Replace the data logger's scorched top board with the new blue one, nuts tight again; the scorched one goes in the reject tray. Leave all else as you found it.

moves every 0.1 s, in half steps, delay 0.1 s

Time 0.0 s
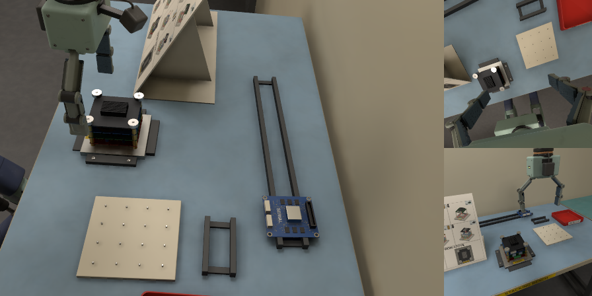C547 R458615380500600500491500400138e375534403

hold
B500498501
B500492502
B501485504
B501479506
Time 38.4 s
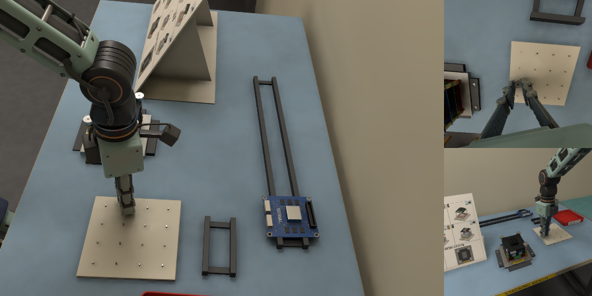C547 R470659364500600500531500405017e397541366

hold
hold
R500498500
R501488498
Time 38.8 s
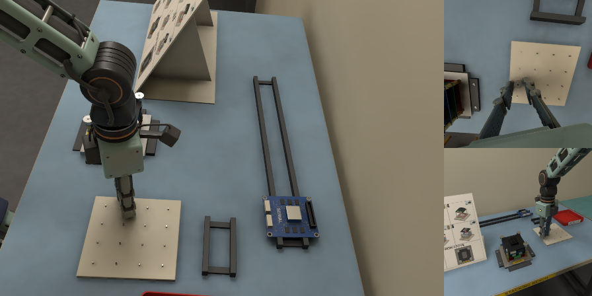C547 R470660364500600500531500405028e397541366

R501474498
R500450500
R499432502
R499414504
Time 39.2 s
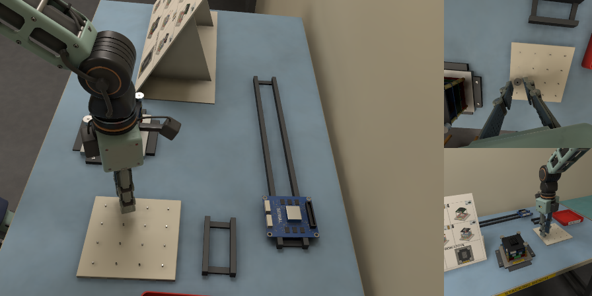C547 R470654364501600500531500405028e394540367

R501412508502506501500
R501436518502536501500
R500472526499570502500
R500490530499588502500
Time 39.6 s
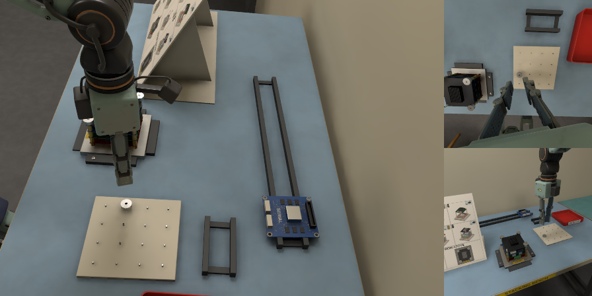C547 R470637366501600500520500402028e387537370

R500496533500592500500
R500500536500592500500
R499502537500594500500
R499500537501594498500
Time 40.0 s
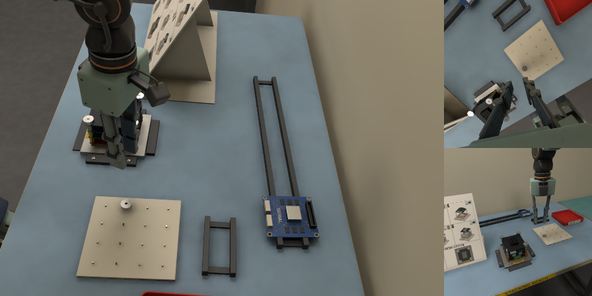C547 R470635373500600499454500411028e387537373

R499500537501594498500
R499500537500592500500
R500500536500592500500
R501500538500592500500
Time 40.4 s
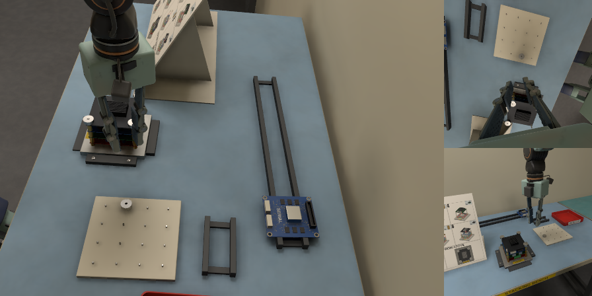C547 R470635382500600500407500463028e387536376

R501500538501594498500
R499500537501592498500
R497500536500592500500
R499500537500592500500
